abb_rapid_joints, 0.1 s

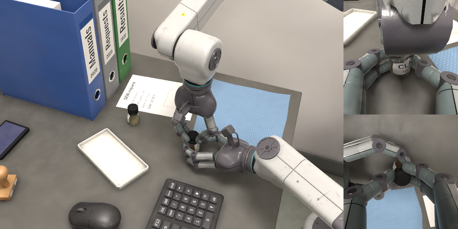R joints -34 125 47 97 -73 74 -95, 613 -305 61, 0 0 -100, 60 -80 0, 14, tips 0 -16 144, 12 10 145, -12 18 146. L joints 100 4 -96 86 -159 25 -28, 607 -307 24, 45 -82 -35, -88 -47 0, 22, tips 0 20 145, 12 -18 146, -12 -21 146. Torso joints 80. Camera 936 246 740, -31 -65 -69, -91 42 2
T_ROB_R: MoveAbsJ [-34.2,124.6,46.8,97.0,-72.9,74.2,-94.7], vmax, fine, tool0;
T_ROB_R: g_MoveTo 13.6;
T_ROB_R: Set_thumb [0.0,-16.3,144.3];
T_ROB_R: Set_index [11.5,10.5,145.3];
T_ROB_R: Set_middle [-11.5,18.3,146.3];
T_ROB_L: MoveAbsJ [99.5,3.6,-95.6,86.2,-158.6,25.3,-28.3], vmax, fine, tool0;
T_ROB_L: g_MoveTo 22.5;
T_ROB_L: Set_thumb [0.0,20.2,145.1];
T_ROB_L: Set_index [11.5,-18.1,145.9];
T_ROB_L: Set_middle [-11.5,-20.7,146.2];
Set_torso [79.6];

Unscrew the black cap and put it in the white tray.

T_ROB_R: MoveAbsJ [-35.4,123.4,48.9,97.4,-73.9,75.2,-121.3], vmax, fine, tool0;
T_ROB_R: g_MoveTo 0.0;
T_ROB_R: Set_thumb [0.0,9.8,130.5];
T_ROB_R: Set_index [11.5,-5.5,138.3];
T_ROB_R: Set_middle [-11.5,-7.1,134.8];
T_ROB_L: MoveAbsJ [99.4,3.6,-95.4,86.3,-158.9,25.3,-28.2], vmax, fine, tool0;
T_ROB_L: g_MoveTo 7.8;
T_ROB_L: Set_thumb [0.0,-8.8,130.2];
T_ROB_L: Set_index [11.5,3.2,136.6];
T_ROB_L: Set_middle [-11.5,3.7,136.8];
